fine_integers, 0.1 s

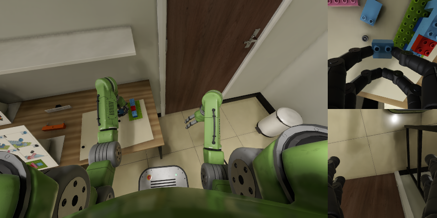R 388 -246 102, 0 0 -100, 0 100 0, 126, tips 18 -74 147, 18 74 147, -18 74 147, -18 -74 147. L 505 231 107, 0 1 -100, 50 -87 -1, 24, tips 18 20 145, 18 -20 146, -18 -5 141, -18 5 141. Base. Camera 100 -6 784, 52 -5 -86, -9 -100 0
38754,-24584,10194,8,-31393,13,12610,1842,-7383,14668,1842,7365,14673,-1842,7365,14673,-1842,-7365,14673,50504,23131,10677,-30239,-8131,-3,2446,1832,2005,14548,1842,-2041,14613,-1842,-475,14079,-1842,480,14086,0,0,0

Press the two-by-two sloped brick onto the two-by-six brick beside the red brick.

38738,-24589,10203,9,-31405,5,12610,1842,-7381,14668,1842,7362,14674,-1842,7362,14674,-1842,-7362,14674,50402,18719,11117,-31221,-3309,32,942,1834,-1222,12885,1842,2575,11810,-1842,2281,12246,-1842,-2283,12251,-2,-2,0
